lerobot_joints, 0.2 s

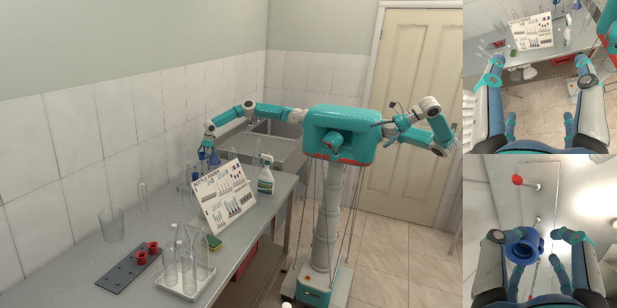R joints 4 96 -36 56 108 -61 -82, 250 -818 183, 2 -15 -99, 70 71 -9, 54, tips 0 -37 123, 30 0 122, 0 30 122, -37 0 123. L joints 73 62 -21 88 -60 96 -92, 456 226 577, 7 -74 -67, -86 -39 34, 126, tips 0 73 123, 73 0 123, 0 -73 123, -73 0 123. Torso joints 609. Base. Camera 1961 258 1041, -82 -42 -39, -46 89 1
{"right_j1.pos": 4.4, "right_j2.pos": 95.9, "right_j3.pos": -36.2, "right_j4.pos": 56.5, "right_j5.pos": 107.6, "right_j6.pos": -61.1, "right_j7.pos": -81.9, "right_grip.pos": 43, "right_thumb_x.pos": 0.0, "right_thumb_y.pos": -37.0, "right_thumb_z.pos": 123.4, "right_index_x.pos": 30.4, "right_index_y.pos": 0.0, "right_index_z.pos": 122.3, "right_middle_x.pos": 0.0, "right_middle_y.pos": 30.3, "right_middle_z.pos": 122.0, "right_ring_x.pos": -37.1, "right_ring_y.pos": 0.0, "right_ring_z.pos": 123.3, "left_j1.pos": 73.2, "left_j2.pos": 62.2, "left_j3.pos": -20.9, "left_j4.pos": 87.7, "left_j5.pos": -59.7, "left_j6.pos": 95.5, "left_j7.pos": -92.4, "left_grip.pos": 100, "left_thumb_x.pos": 0.0, "left_thumb_y.pos": 72.7, "left_thumb_z.pos": 123.1, "left_index_x.pos": 72.8, "left_index_y.pos": 0.0, "left_index_z.pos": 123.1, "left_middle_x.pos": 0.0, "left_middle_y.pos": -72.8, "left_middle_z.pos": 123.1, "left_ring_x.pos": -72.8, "left_ring_y.pos": 0.0, "left_ring_z.pos": 123.1, "t1.pos": 609.0, "forward.pos": 0.0, "left.pos": 0.0, "turn_left.pos": 0.0}

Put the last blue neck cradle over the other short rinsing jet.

{"right_j1.pos": 4.7, "right_j2.pos": 95.8, "right_j3.pos": -36.4, "right_j4.pos": 56.5, "right_j5.pos": 107.0, "right_j6.pos": -61.1, "right_j7.pos": -81.5, "right_grip.pos": 32, "right_thumb_x.pos": 0.0, "right_thumb_y.pos": -32.8, "right_thumb_z.pos": 122.7, "right_index_x.pos": 29.4, "right_index_y.pos": 0.0, "right_index_z.pos": 122.3, "right_middle_x.pos": 0.0, "right_middle_y.pos": 29.3, "right_middle_z.pos": 122.0, "right_ring_x.pos": -30.1, "right_ring_y.pos": 0.0, "right_ring_z.pos": 122.3, "left_j1.pos": 73.3, "left_j2.pos": 62.2, "left_j3.pos": -20.9, "left_j4.pos": 87.7, "left_j5.pos": -59.7, "left_j6.pos": 95.5, "left_j7.pos": -92.4, "left_grip.pos": 100, "left_thumb_x.pos": 0.0, "left_thumb_y.pos": 72.7, "left_thumb_z.pos": 123.1, "left_index_x.pos": 72.8, "left_index_y.pos": 0.0, "left_index_z.pos": 123.1, "left_middle_x.pos": 0.0, "left_middle_y.pos": -72.8, "left_middle_z.pos": 123.1, "left_ring_x.pos": -72.8, "left_ring_y.pos": 0.0, "left_ring_z.pos": 123.1, "t1.pos": 609.1, "forward.pos": -0.1, "left.pos": 0.0, "turn_left.pos": 0.0}
